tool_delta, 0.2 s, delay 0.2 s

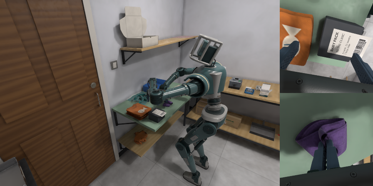R 245 756 1315, 24 93 29, 60 -38 70, 4. L 82 644 1119, 0 100 -1, 76 -1 -65, 105. Base. Camera 806, -3 43 90, 100 7 0

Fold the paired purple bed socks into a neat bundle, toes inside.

R500500500500500500532 L500500500500500500500 B500500500
